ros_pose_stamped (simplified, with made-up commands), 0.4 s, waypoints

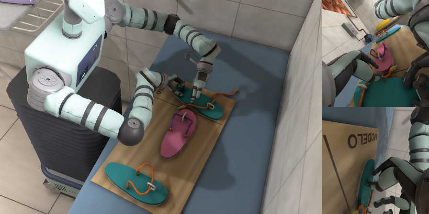R 477 142 831, 77 -1 -64, 1 100 0, 12, tips 12 21 104, 13 55 105, 6 36 61. L 530 88 867, -14 -31 -94, -25 93 -27, 9, tips 13 -24 104, 13 -55 106, 6 -37 63. Base. Camera 683 -774 1874, -20 60 -78, 94 35 3
right_pose: {position: {x: 0.4767, y: 0.1417, z: 0.8315}, orientation: {x: 0.007, y: 0.905, z: -0.003, w: 0.426}}
right_gripper: {position: 0.0124}
right_thumb: {thumb_x: 0.0119, thumb_y: 0.0207, thumb_z: 0.1038}
right_index: {index_x: 0.0126, index_y: 0.0550, index_z: 0.1045}
right_middle: {middle_x: 0.0057, middle_y: 0.0363, middle_z: 0.0610}
left_pose: {position: {x: 0.5302, y: 0.0884, z: 0.8671}, orientation: {x: 0.116, y: -0.978, z: 0.147, w: 0.088}}
left_gripper: {position: 0.0089}
left_thumb: {thumb_x: 0.0128, thumb_y: -0.0243, thumb_z: 0.1042}
left_index: {index_x: 0.0130, index_y: -0.0545, index_z: 0.1056}
left_middle: {middle_x: 0.0056, middle_y: -0.0370, middle_z: 0.0626}
base: {forward: 0.0000, left: 0.0000, turn_left: 0.000}

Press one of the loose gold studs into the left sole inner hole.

right_pose: {position: {x: 0.4772, y: 0.1418, z: 0.8289}, orientation: {x: 0.007, y: 0.906, z: -0.004, w: 0.423}}
right_gripper: {position: 0.0144}
right_thumb: {thumb_x: 0.0130, thumb_y: 0.0200, thumb_z: 0.1040}
right_index: {index_x: 0.0123, index_y: 0.0577, index_z: 0.1051}
right_middle: {middle_x: 0.0057, middle_y: 0.0365, middle_z: 0.0604}
left_pose: {position: {x: 0.5288, y: 0.0885, z: 0.8644}, orientation: {x: 0.204, y: -0.946, z: 0.153, w: 0.199}}
left_gripper: {position: 0.0091}
left_thumb: {thumb_x: 0.0124, thumb_y: -0.0241, thumb_z: 0.1050}
left_index: {index_x: 0.0133, index_y: -0.0549, index_z: 0.1055}
left_middle: {middle_x: 0.0056, middle_y: -0.0371, middle_z: 0.0622}
